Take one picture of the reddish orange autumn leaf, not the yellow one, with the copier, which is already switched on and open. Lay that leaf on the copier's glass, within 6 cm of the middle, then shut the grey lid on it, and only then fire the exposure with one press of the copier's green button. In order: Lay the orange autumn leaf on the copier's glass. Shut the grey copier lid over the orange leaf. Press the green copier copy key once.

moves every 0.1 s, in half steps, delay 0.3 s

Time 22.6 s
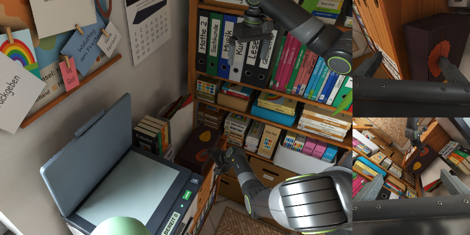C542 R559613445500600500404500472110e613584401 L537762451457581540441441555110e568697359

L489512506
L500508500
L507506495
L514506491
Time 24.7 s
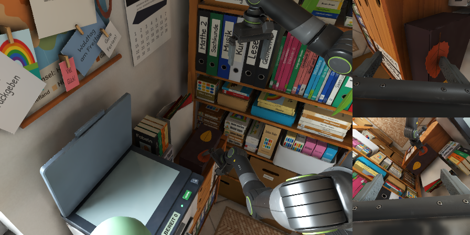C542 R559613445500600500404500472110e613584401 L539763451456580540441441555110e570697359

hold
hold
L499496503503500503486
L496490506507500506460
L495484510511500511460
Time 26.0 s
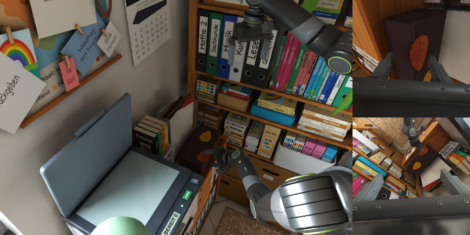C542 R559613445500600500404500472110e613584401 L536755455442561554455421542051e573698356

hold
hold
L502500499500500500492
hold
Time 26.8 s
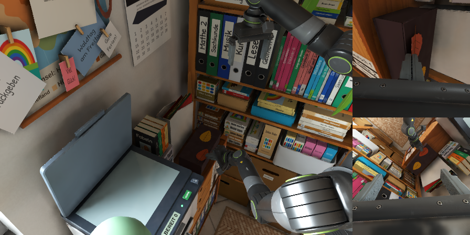C542 R559613444500600500404500472110e613584401 L535753456440557556458418538000e573698356

L503484497488500490500
L503466497486500486500
L504456499485500484500
L504452499483500483500
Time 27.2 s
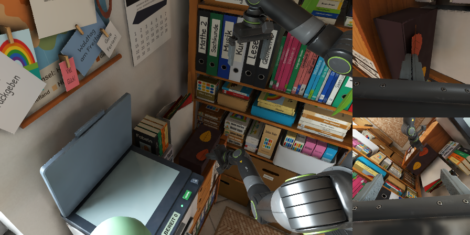C542 R559613445500600500404500472110e613584401 L535750456443563552454423543000e573699356

L504454499484500485500
L504474499490500491500
L502492499
hold
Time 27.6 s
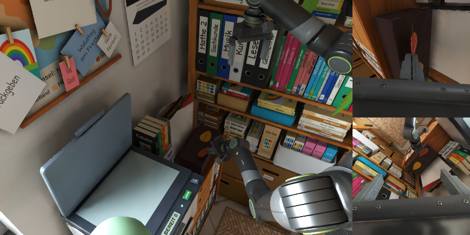C542 R559613445500600500404500472110e613584401 L536741455451574545446433550000e571698357

L502500499500500500500
hold
hold
hold
R510496492e502494506 L504492499e498488505
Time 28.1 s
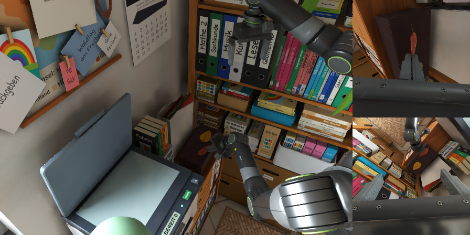C542 R559613445500600500404500472110e613584401 L536740455452576544444435552000e571697358

R510480492e502480506 L503476497e498474505
R512466493e503462503 L503462497e496460506
R512456491e504450500 L503452497e496454506
R510450492e504448499 L502448499e496452508
R510452492e503452501 L502450499e496452508
R511460494e503456503 L502456499e496454508
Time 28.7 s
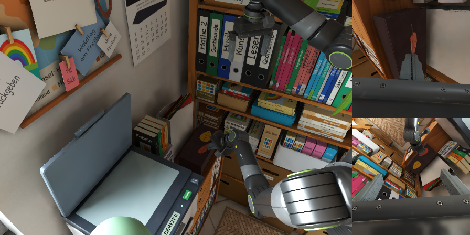C542 R559607445500600500404500472110e613577401 L536734455452576544444435552000e571690358

R509462495e503456503 L502458499e496454506
R509464495e501458502 L502460499e496454506
R510470492e501464504 L502466499e496454506
R510484492e500478506 L503480497e496468506
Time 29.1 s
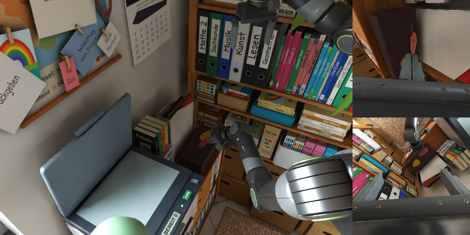C542 R559596445500600500404500472110e613566401 L536723455452576544444435552000e571680358

hold
L502502499
hold
hold
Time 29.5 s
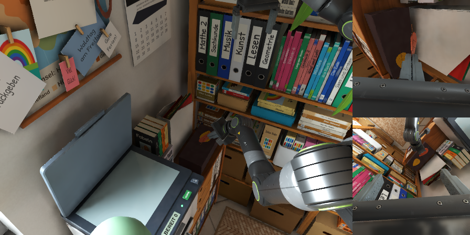C542 R559590445500600500404500472110e613561401 L536717455452576544444435551000e571674358

hold
L493476486500494500500
L482452475500486500500
L472434466503480501500
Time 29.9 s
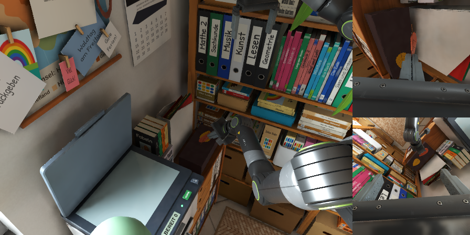C542 R559590445500600500404500472110e613561401 L536717456452576544444435552000e571674358

L464422462503476501500
L459418458501472502500
L455420453501472502500
L447432445501472502500
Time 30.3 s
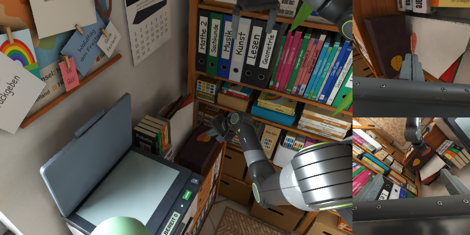C542 R559590445500600500404500472110e613561401 L531706450447575539439434544000e570675356

L440448437501472502500
L431468430499472503500
L427484425498474501500
L427494425500474500500
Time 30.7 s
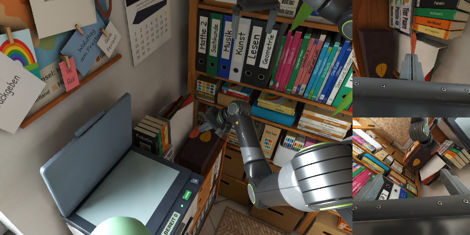C542 R559590445500600500404500472110e613561401 L518688437439575526431433528000e564675355

L427498425501474502500
L429500424498476501500
L430500426498476501500
L430500426500476500500
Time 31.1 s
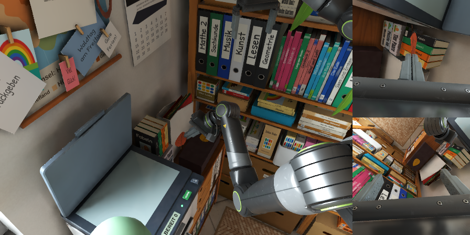C542 R559590445500600500404500472110e613561401 L503686423435575515427433516000e550677347

L430502426500476500500
L429502424500476500500
L430500426500478500500
L431500425500478500500
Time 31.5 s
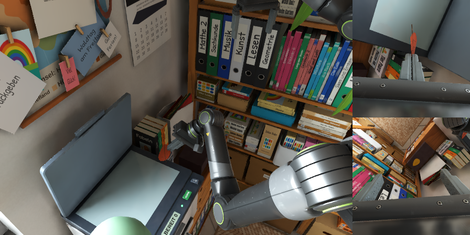C542 R559590445500600500404500472110e613561402 L487686406433575503425433503000e533675337

L434502426498476501500
L439512435498480501500
L448526447500484500500
L467536468
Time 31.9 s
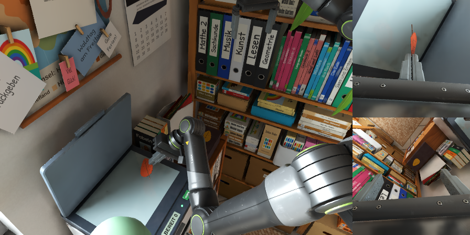C542 R559590445500600500404500472110e613561402 L471687390434575491426433490000e517669325

L484540487500496500500
L497534497
L499524498501500502514
L499514498
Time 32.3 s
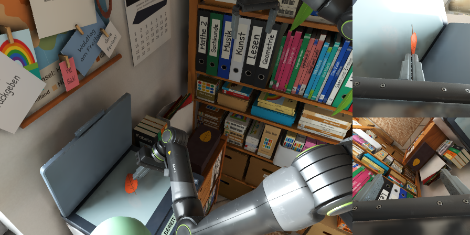C542 R559590445500600500404500472110e613561402 L461693380435575485427434483000e513667319

hold
hold
hold
hold
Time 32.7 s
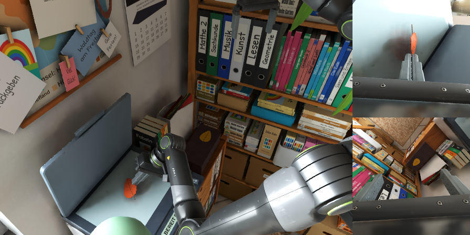C542 R559590445500600500404500472110e613561402 L460697380435574484428433482010e515668318

L504500499500500500506
L502502499
L499508498
L506518500
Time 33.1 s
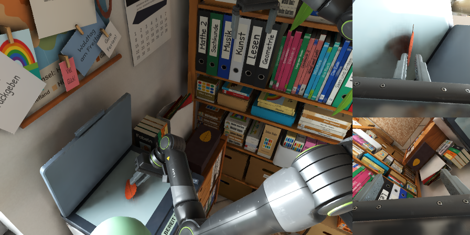C542 R559590445500600500404500472110e613561402 L460697380435574484428433482020e515668318

L515524501
L525518504500500496500
L532506505503500490500
L536494506
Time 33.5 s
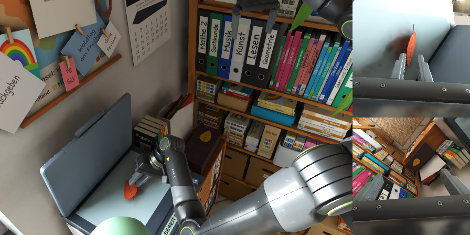C542 R559590445500600500404500472110e613561402 L460700381435575484428433482020e517669319

L536482506501500497500
L532460505
L523444504
L511462500
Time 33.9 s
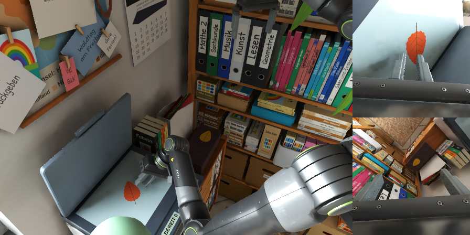C542 R559590445500600500404500472110e613561402 L468700382439578486425437481020e519671320

L504488499
hold
hold
L500476513501508502500
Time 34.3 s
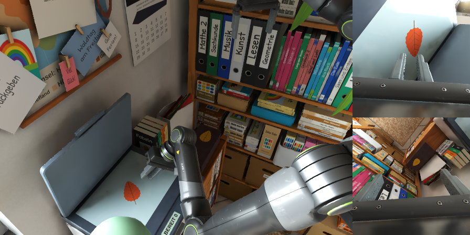C542 R559590445500600500404500472110e613561402 L470692383439578486425437481020e517669321

L497448527501514504493
L493426539504520505500
L492414546505524507487
L491406550505526507500
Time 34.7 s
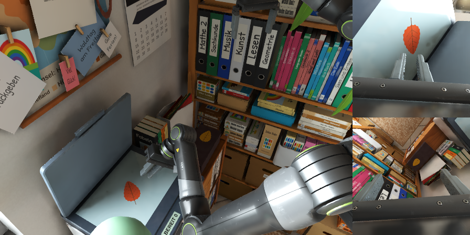C542 R559590445500600500404500472110e613561402 L470687386437577489424436485020e516668323

L491406550505526507482
L491406550505526507500
L493406550505526507500
L493404550505526507500
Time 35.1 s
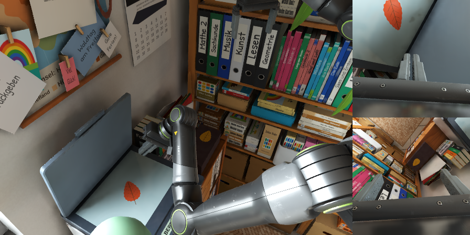C542 R559590445500600500404500472110e613561402 L467664399433574506426433499000e508660329

L493404550505526507500
L491406550505526507500
L487412552505522507500
L469428548508512504500
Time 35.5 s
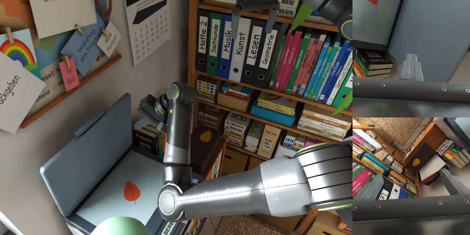C542 R559590445500600500404500472110e613561402 L465643410432570522431429511000e500650338

L451450546511504500500
L440476540510496498500
L438500534509492496500
L448524528
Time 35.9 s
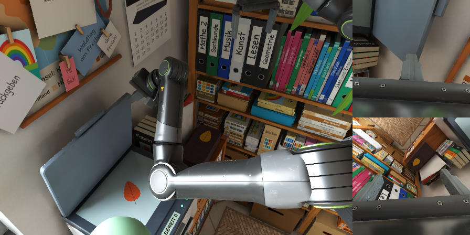C542 R559590445500600500404500472110e613561402 L457630420433567531433427513000e495639345

L467540519504498500500
L505542496503500501500
L543536473500502500500
L565530463500504500500
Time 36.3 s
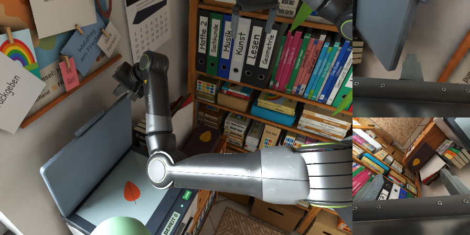C542 R559590445500600500404500472110e613561402 L446634427433567531431428507000e496637349

L572534458499504498500
L578542456496504495500
L581550453496504495500
L582558452498504494500
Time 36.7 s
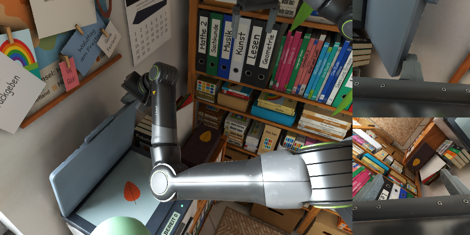C542 R559589445500600500404500472110e613561402 L458638420433566534432427509000e497644341

L582562452496504495500
L581566453496506495500
L578572456495506493500
L573580460495504493500
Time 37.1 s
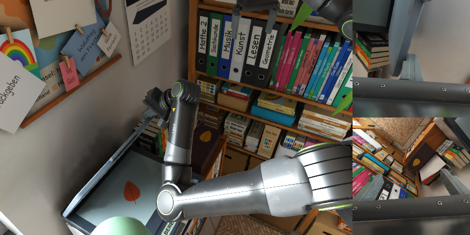C542 R559590445500600500404500472110e613561401 L475648411436569535430429513000e503655333

L565584463495504491500
L556586468495504491500
L548584474495504491500
L541584478495504491500
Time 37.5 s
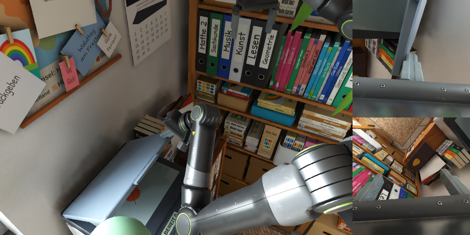C542 R559590445500600500404500472110e613561401 L490665402441573535428433518000e517669324

L534584483495504491500
L527578486495504493500
L519566489495502493500
L514556493495502493500
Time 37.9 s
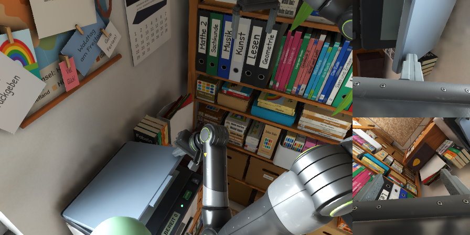C542 R559590445500600500404500472110e613561401 L498683398447578534424439523000e532678316

L511546494496502495500
L509532495499502496500
L505520496
L506510498499500498500
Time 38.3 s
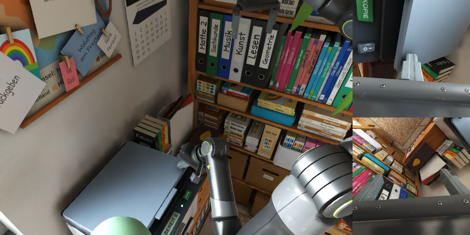C542 R559590445500600500404500472110e613561401 L501696396451581532422443526000e538680312

L504504499
hold
hold
L502502499
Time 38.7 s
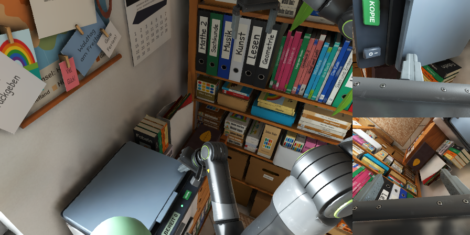C542 R559590445500600500404500472110e613561401 L502699396452582532422444527000e539681311

L502504499
L502508499
L502510499
L502508499
L502508499
L502508499
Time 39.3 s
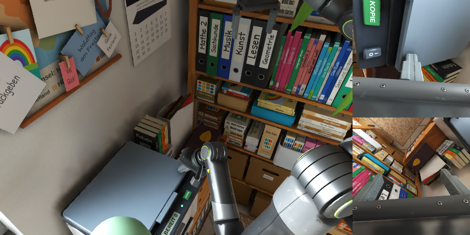C542 R559590445500600500404500472110e613561401 L502700396452582532422444527000e540681310

L504508499
L504510499
L504512499
L502500499500500500500
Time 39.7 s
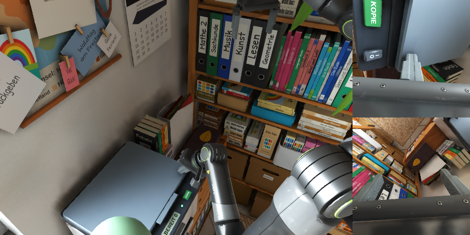C542 R559590445500600500404500472110e613561401 L502701396452582532422444527000e540681310

hold
hold
hold
hold
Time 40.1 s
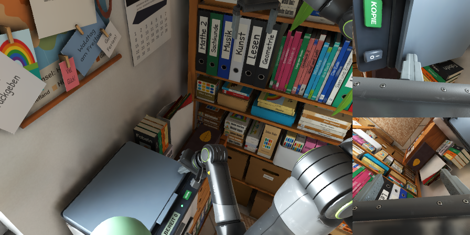C542 R559590445500600500404500472110e613561401 L502701396452582532422443527000e540681310

hold
L506488481499498498500
L509474462497496499500
L514480446499494498500
L516494434499492498500
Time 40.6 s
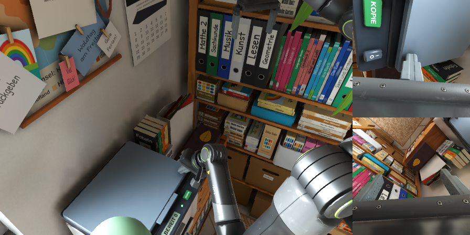C542 R559590445500600500404500472110e613561401 L502701396452582532422444527000e540681309

L517500432497492497500
L515504437497492497500
L511518455499494498500
L507530474
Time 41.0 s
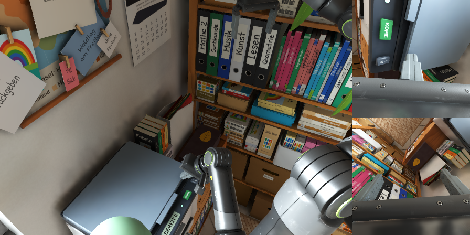C542 R559590445500600500404500472110e613561401 L504697383452583529419446523000e540679299

L505534490
L503528497
L504518499
hold
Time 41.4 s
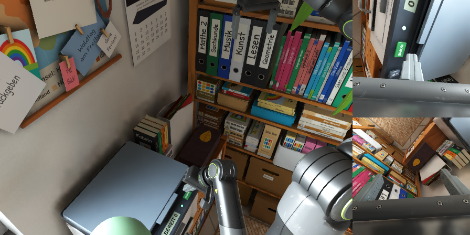C542 R559590445500600500404500472110e613561401 L506701375452584526418447521000e543679292

hold
hold
L504502499
L506506500
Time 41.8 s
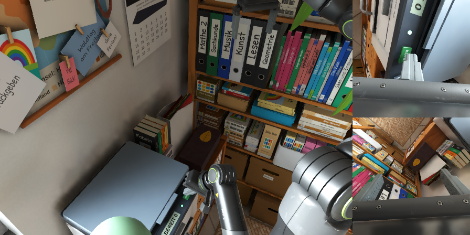C542 R559590445500600500404500472110e613561401 L506704375452584526418447521000e545679291

L507510502498498501500
L506510500
L504510500
L502510499
L502510499
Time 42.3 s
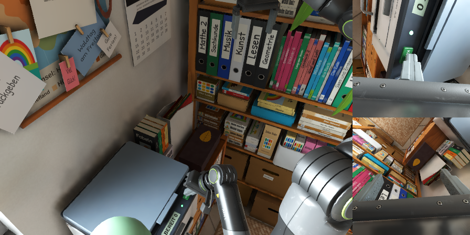C542 R559590445500600500404500472110e613561401 L507706375452584525418447521000e547680292

L501512497
L501516497
L502502499500500500500
hold
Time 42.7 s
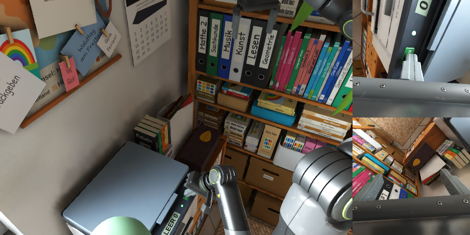C542 R559590445500600500404500472110e613561401 L507707375452584526418446521000e548680292

hold
hold
hold
hold
